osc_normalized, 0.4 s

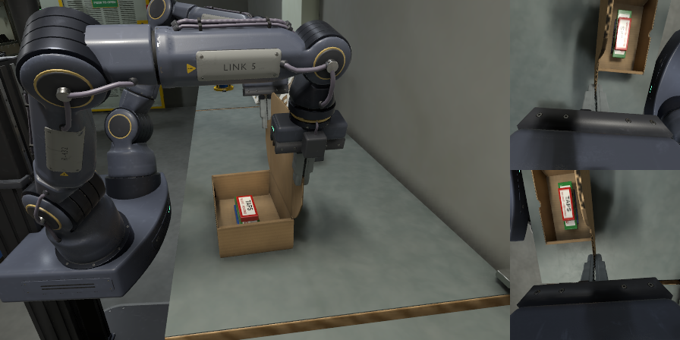R 507 -244 188, -5 25 -97, 99 13 -1, 2. L 465 64 188, 2 -26 -97, -99 -13 1, 2. Base. Camera 419 -777 462, 1 90 -43, 100 -3 -3

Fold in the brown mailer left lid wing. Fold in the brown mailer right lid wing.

[-0.050, -0.004, 0.002, 0.007, -0.025, -0.225, 1.00, -0.045, -0.011, -0.005, -0.001, -0.018, 0.221, 1.00, 0.000, 0.000, 0.000]
